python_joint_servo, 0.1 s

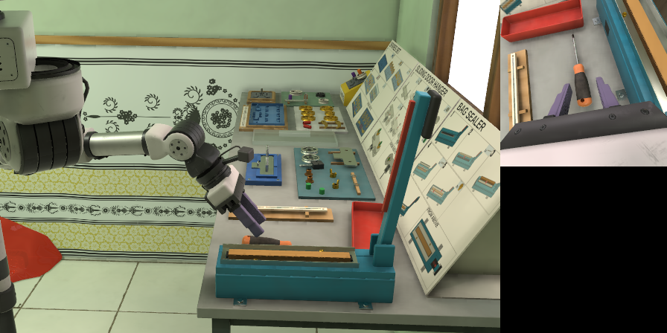R joints -109 71 100 140 118 59 -13, 621 119 886, 60 -23 -76, -35 -94 1, 46. Torso joints 659. Base. Camera 311 -921 1423, 25 90 -36, 96 -27 1
arm.servo_j([-1.898, 1.235, 1.744, 2.447, 2.055, 1.029, -0.227])
arm.gripper.move(0.046)
torso.move(0.659)
base.move(0.000, 0.000, 0.000)

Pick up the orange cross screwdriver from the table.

arm.servo_j([-1.897, 1.234, 1.748, 2.439, 2.054, 1.025, -0.219])
